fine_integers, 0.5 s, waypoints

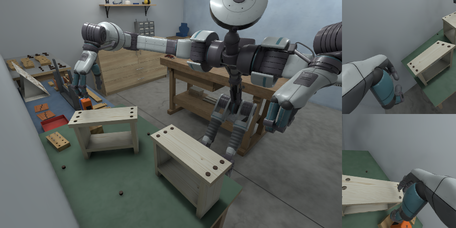R 707 -395 310, 0 -1 -100, 94 33 0, 73, tips 22 11 154, 30 104 155, 6 106 155. L 564 340 355, 0 0 -100, -97 26 0, 6, tips 24 -39 133, 26 -78 136, 9 -54 93. Base. Camera 1047 360 646, -65 -54 -53, -64 77 0
70674,-39523,31044,18162,25552,-101,7349,2164,1125,15372,2982,10391,15485,579,10637,15461,56402,33986,35466,-19099,24907,-35,649,2400,-3900,13290,2612,-7792,13570,866,-5385,9275,0,0,0

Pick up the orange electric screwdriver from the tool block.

70520,-48609,30595,23037,21221,-138,7554,2171,1002,15377,2980,10608,15457,581,10629,15463,56380,33958,35489,-19099,24904,-23,637,2396,-3924,13277,2556,-7829,13572,865,-5387,9288,7,10,1
